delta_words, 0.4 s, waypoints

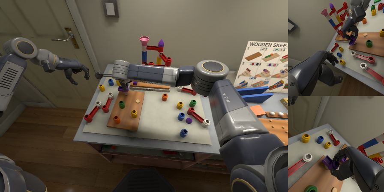R -105 494 458, 1 100 0, -7 0 100, 23, tips 16 28 124, 24 67 125, 6 65 125, -10 43 56, -22 42 51. L -321 416 435, 0 100 0, -67 0 -74, 42, tips 15 -18 125, 24 -75 125, 6 -76 125, -10 -40 66, -21 -39 59. Base. Camera 1408, 0 78 62, 100 0 0

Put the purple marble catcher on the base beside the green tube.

R left 4 down 4 away 3 tipaway 0 close 14t501520494i498488497m500491497r500501499l500500500 L right 0 tipaway 0 open 1t500500500i500500500m500500500r500500500l500500500
